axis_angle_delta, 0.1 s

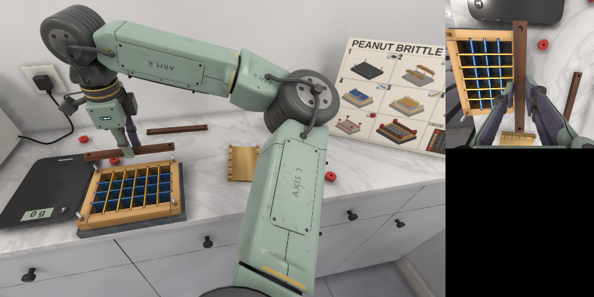R 568 287 116, 8 3 -100, 94 33 9, 20. Base. Head 9 43. Camera 238 12 450, 73 11 -68, 15 -99 0

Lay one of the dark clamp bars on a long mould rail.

position: -0.3 -0.1 -1.3; rotation: -0.35 0.94 -0.03 0.7; gripper: 0.0
base: 0.0 0.0 0.0
